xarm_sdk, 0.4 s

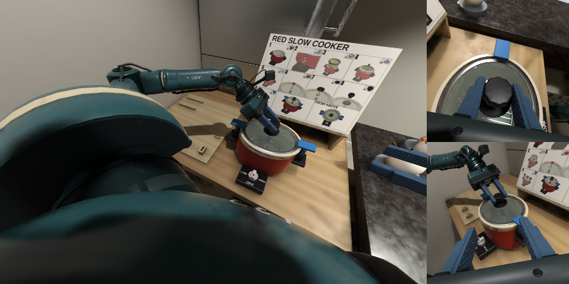R 430 -33 279, 12 94 -31, 99 -13 0, 60. L 462 203 188, 30 -76 -58, -93 -37 0, 37. Base. Head 50 49. Camera 79 60 504, 42 51 -75, 77 -64 0
right.set_servo_cartesian([429.9, -32.7, 279.3, 179.3, -71.6, 83.2])
right.set_gripper_position(460)
left.set_servo_cartesian([461.9, 203.4, 188.0, 179.7, -54.9, -68.1])
left.set_gripper_position(282)
base.move(0.0, 0.0, 0.0)
head.move(50.2, 48.6)

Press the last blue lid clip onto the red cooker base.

left.set_servo_cartesian([459.3, 202.0, 189.0, 179.7, -54.9, -66.1])
left.set_gripper_position(256)
base.move(0.0, -0.1, 0.0)
